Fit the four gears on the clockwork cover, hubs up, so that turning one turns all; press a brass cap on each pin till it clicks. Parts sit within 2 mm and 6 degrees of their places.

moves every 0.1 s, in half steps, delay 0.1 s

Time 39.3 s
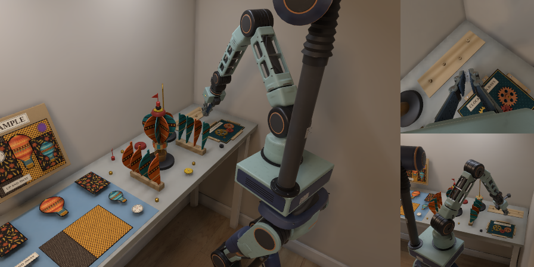C531 R515680605479585547591500541013e551551523

R561498407494504498500
R558500408495504496500
R555504413499504497500
R550508422502502501500
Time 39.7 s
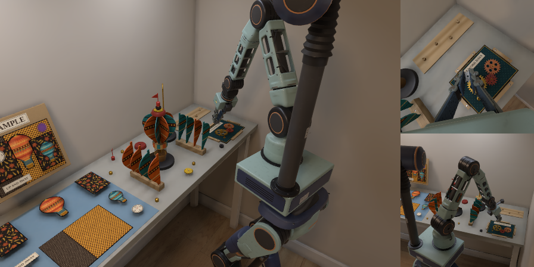C531 R528680584481587545593500538013e557542513

R536518443504502501500
R523526463504502501500
R510528482
R504522495
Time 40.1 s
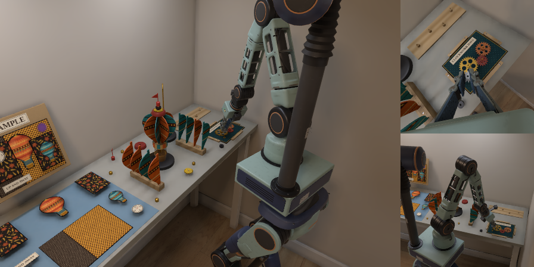C531 R536684571481586548593500536013e559541511

R501512498500500500500
hold
hold
hold
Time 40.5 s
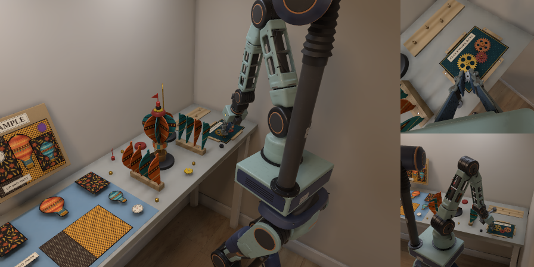C531 R537687570481586548593500536013e558542513

R499500502
R499502502
R499504502
R500506500
R500508500
R500510500
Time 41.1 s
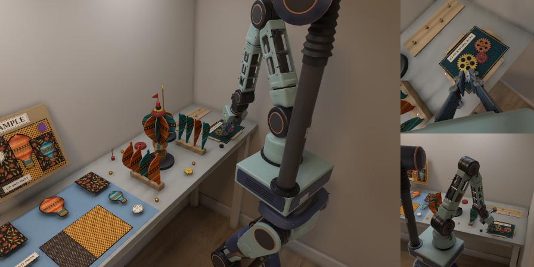C531 R536687570481585548593500536013e557543514

R500512500
R500510500
R500508500
R500510500
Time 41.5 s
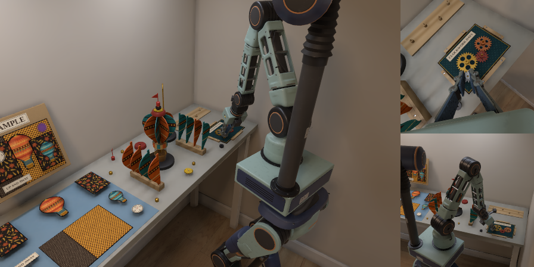C531 R536690570481586548593500536013e556545516

R500510500
R500510500
R500508500
hold
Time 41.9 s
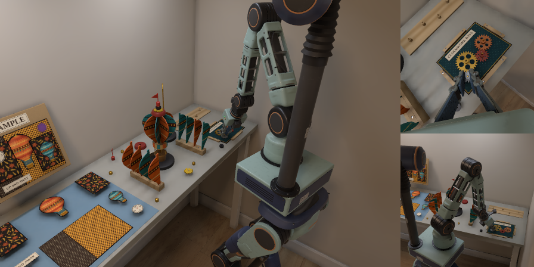C531 R536692570481585548593500536013e556546518

hold
hold
R500500500500500500511
hold
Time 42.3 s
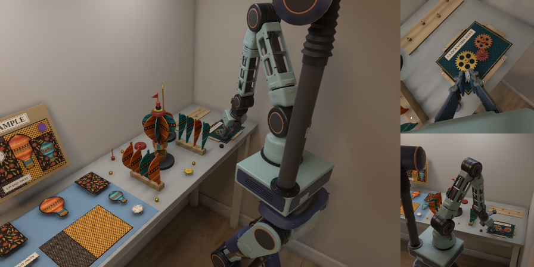C531 R536692570481586548593500536014e555547519

hold
hold
hold
hold
R498480499498502499500
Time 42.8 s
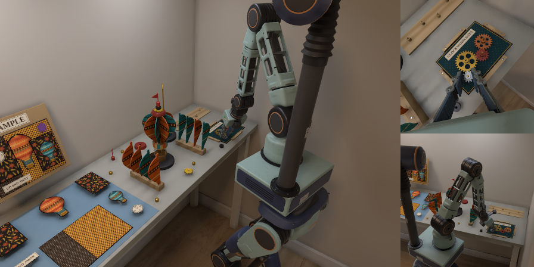C531 R536692570481586548593500536024e555547519

R499460497495502496500
R501456490488504492500
R499464478481506487500
R493478453475510485500
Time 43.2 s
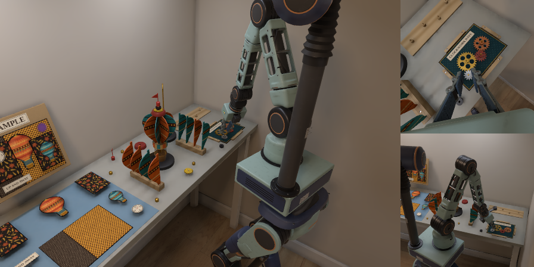C531 R537685569486589543594498534024e556541511

R489490427473512487500
R486494411474514489500
R482496403476514490500
R472496402480512491500
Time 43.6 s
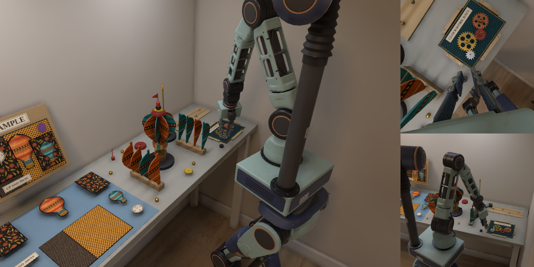C531 R533682552497597525597496526024e548537496

R461496402484508492500
R448498411491500495500
R436498419497494495500
R426498431505490497500
